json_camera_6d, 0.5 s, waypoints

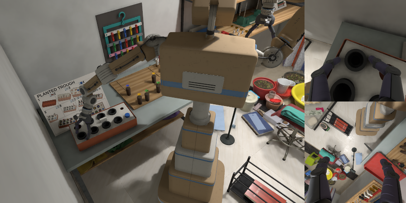R 602 -347 1252, 5 75 66, -95 -17 27, 126, tips 0 -74 146, 0 74 147. L -438 205 1384, -27 93 23, -82 -35 46, 71, tips 0 42 146, 0 -45 146. Base. Camera 1127, -5 -75 -66
{"right": {"position": [0.602, -0.347, 1.252], "rotation": [-0.310, 0.640, -0.703, -0.949, -0.167, 0.266], "gripper": 0.126, "thumb": [0.000, -0.074, 0.146], "index": [0.000, 0.074, 0.147]}, "left": {"position": [-0.438, 0.205, 1.384], "rotation": [-0.507, 0.063, -0.860, -0.818, -0.350, 0.456], "gripper": 0.071, "thumb": [0.000, 0.042, 0.146], "index": [0.000, -0.045, 0.146]}, "base": [0.000, 0.000, 0.000]}

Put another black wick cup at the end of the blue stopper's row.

{"right": {"position": [0.602, -0.347, 1.252], "rotation": [-0.310, 0.640, -0.704, -0.949, -0.168, 0.265], "gripper": 0.126, "thumb": [0.000, -0.074, 0.146], "index": [0.000, 0.074, 0.147]}, "left": {"position": [-0.439, 0.205, 1.383], "rotation": [-0.506, 0.064, -0.860, -0.818, -0.351, 0.455], "gripper": 0.070, "thumb": [0.000, 0.043, 0.146], "index": [0.000, -0.044, 0.147]}, "base": [0.000, 0.000, 0.000]}
